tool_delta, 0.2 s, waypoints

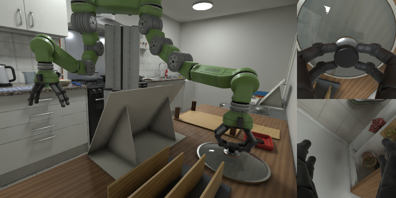R -452 192 673, 0 100 0, 100 0 -1, 126, tips 18 -74 147, 18 74 147, -18 74 147, -18 -74 147. L 328 292 507, 0 100 -1, 94 -1 -35, 29, tips 19 22 130, 18 -22 130, -18 -23 130, -18 22 131. Base. Camera 1192, 1 22 97, 100 -4 0

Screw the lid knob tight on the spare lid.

R500500500 L500499500500500498494t500497500i500502500m500505501r500498500 B500500500
